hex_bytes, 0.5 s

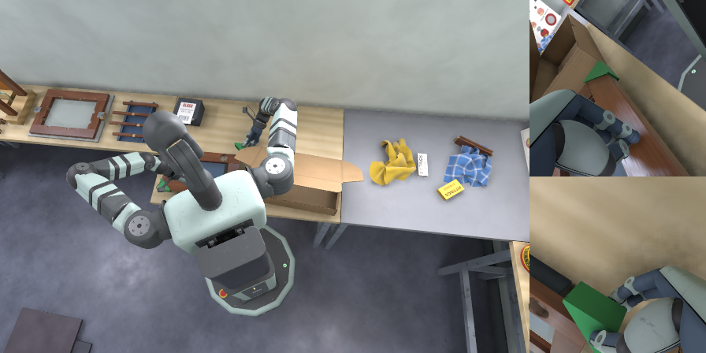R -153 1340 706, -54 -2 -84, -3 100 0, 22, tips 13 20 104, 20 55 106, 5 55 105, -9 36 47. L -362 1325 512, 0 100 1, -99 0 11, 0, tips 12 -41 98, 22 -41 105, 3 -38 104, -8 -35 51. Base. Camera 1397, -4 92 38, 100 4 0

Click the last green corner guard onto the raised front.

7FB7FC804800800800E7E8008008008008008008008008008008008007FE7FE88F800800800FFF800800800800800800800800800800800800800800800
